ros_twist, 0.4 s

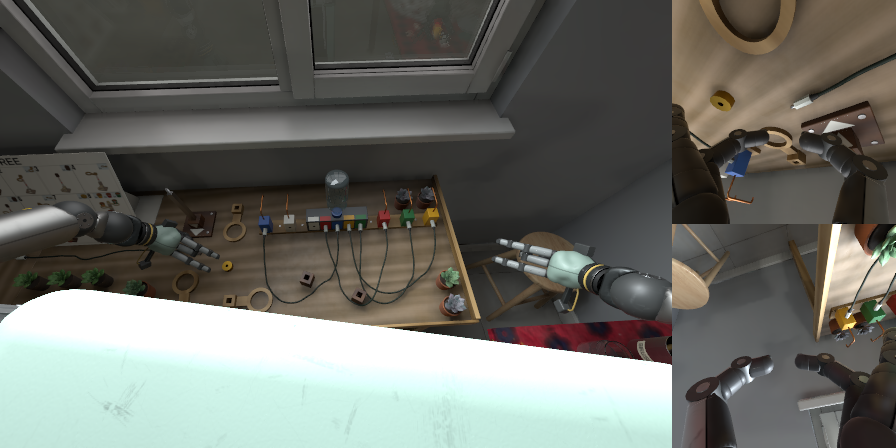R 429 -462 937, 62 12 -77, -3 99 13, 21, tips 0 -20 129, 23 102 129, 0 19 130, -23 103 129. L 399 478 818, 27 -31 -91, 55 83 -12, 30, tips 0 25 129, 23 -103 129, 0 -23 131, -23 -102 130. Base. Camera 117 8 1556, 48 6 -87, 12 -99 0

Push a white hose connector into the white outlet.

right_twist: {linear: {x: 0.000, y: 0.001, z: 0.000}, angular: {x: 0.00, y: 0.00, z: 0.00}}
right_gripper: {position: 0.021}
right_thumb: {thumb_x: 0.000, thumb_y: 0.000, thumb_z: 0.000}
right_index: {index_x: 0.000, index_y: 0.000, index_z: 0.000}
right_middle: {middle_x: 0.000, middle_y: 0.000, middle_z: 0.000}
right_ring: {ring_x: 0.000, ring_y: 0.000, ring_z: 0.000}
left_twist: {linear: {x: 0.014, y: 0.049, z: -0.059}, angular: {x: 0.03, y: -0.03, z: -0.05}}
left_gripper: {position: 0.030}
left_thumb: {thumb_x: 0.000, thumb_y: 0.000, thumb_z: 0.000}
left_index: {index_x: 0.000, index_y: 0.000, index_z: 0.000}
left_middle: {middle_x: 0.000, middle_y: 0.000, middle_z: 0.000}
left_ring: {ring_x: 0.000, ring_y: 0.000, ring_z: 0.000}
cmd_vel: {linear: {x: 0.000, y: 0.000}, angular: {z: 0.000}}
